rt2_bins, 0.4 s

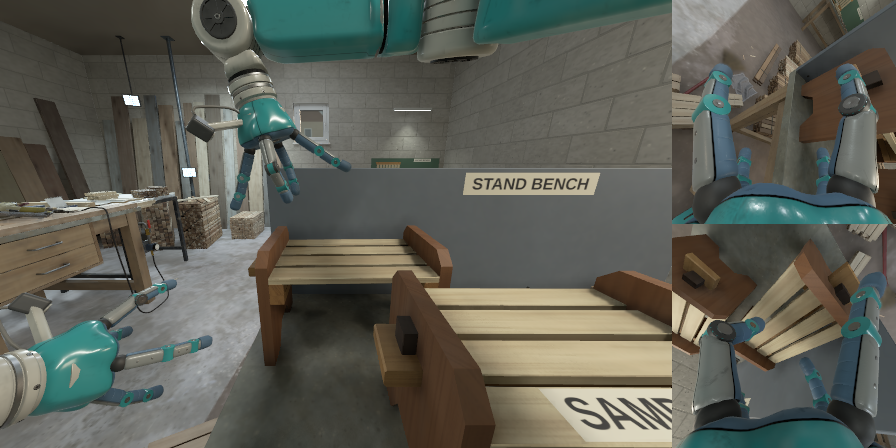R 477 -199 288, -17 -26 -95, 83 -56 1, 59, tips 0 -36 123, 90 0 114, 0 36 123, -92 0 112. L 519 -5 87, 58 -71 -40, 32 -25 91, 126, tips 0 73 123, 73 0 123, 0 -72 123, -73 0 123. Base. Head -35 15. Camera 153 -54 330, 79 -56 -26, -58 -81 0

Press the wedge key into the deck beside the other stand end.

1 128 128 128 128 128 128 136 128 128 128 128 128 128 128 128 128 128 128 128 128 128 128 128 128 128 1 128 128 128 128 128 128 128 128 128 128 128 128 128 128 128 128 128
